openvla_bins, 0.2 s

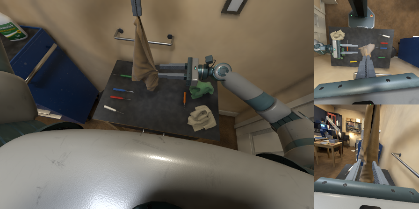R 21 -161 551, -98 -8 19, 16 -90 41, 41. L -58 -276 336, 0 48 87, -100 2 -1, 2. Base. Camera 1470, 0 -41 -91

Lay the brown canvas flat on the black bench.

120 128 129 128 128 128 82 128 128 128 128 128 128 0 128 128 128
